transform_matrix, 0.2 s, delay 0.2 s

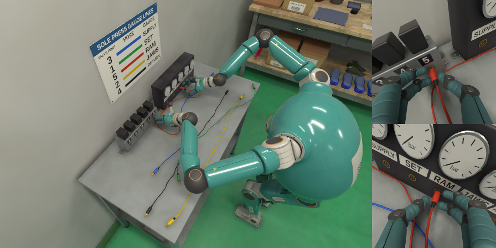R 691 -6 50, 82 22 -53, 45 -82 36, 20, tips 0 -17 147, 12 25 146, -12 14 145. L 667 261 49, 84 -1 -54, -24 -91 -35, 15, tips 0 16 147, 12 -21 145, -12 -12 144. Base. Camera 118 792 945, 36 -51 -78, -81 -58 1
right matrix: 0.358 0.453 0.816 0.691 0.533 -0.817 0.220 -0.006 0.767 0.356 -0.534 0.050; gripper: 0.020; thumb: 0.000 -0.017 0.147; index: 0.012 0.025 0.146; middle: -0.012 0.014 0.145
left matrix: 0.485 -0.236 0.842 0.667 -0.422 -0.907 -0.011 0.261 0.766 -0.349 -0.540 0.049; gripper: 0.015; thumb: 0.000 0.016 0.147; index: 0.012 -0.021 0.145; middle: -0.012 -0.012 0.144
base: 0.000 0.000 0.000

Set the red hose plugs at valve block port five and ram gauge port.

right matrix: 0.362 0.428 0.828 0.682 0.604 -0.784 0.141 -0.005 0.710 0.449 -0.543 0.046; gripper: 0.018; thumb: 0.000 -0.019 0.146; index: 0.012 0.016 0.146; middle: -0.012 0.015 0.146
left matrix: 0.487 -0.257 0.835 0.654 -0.517 -0.855 0.038 0.258 0.704 -0.450 -0.549 0.046; gripper: 0.014; thumb: 0.000 0.019 0.146; index: 0.012 -0.015 0.145; middle: -0.012 -0.012 0.145
